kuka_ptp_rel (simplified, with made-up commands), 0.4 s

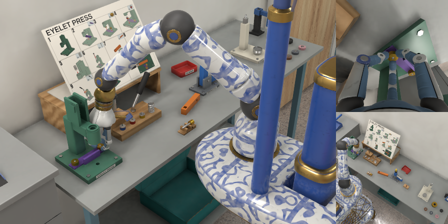R joints -37 40 -12 98 26 37 -102, 504 280 41, 6 19 -98, -36 92 15, 17, tips 0 -16 146, 18 7 147, -11 9 145. Torso joints 504. Base. Camera -542 1037 1033, 57 -60 -56, -74 -68 -2

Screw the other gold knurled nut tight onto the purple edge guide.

PTP_REL {A1 0.99, A2 -0.30, A3 1.48, A4 -0.01, A5 -1.80, A6 -0.20, A7 -4.67}
GRIP(18.0)
SET_thumb({thumb_x 0.0, thumb_y -25.9, thumb_z 14.7})
SET_index({index_x 36.8, index_y 14.6, index_z 25.9})
SET_middle({middle_x -25.4, middle_y 21.3, middle_z 21.3})
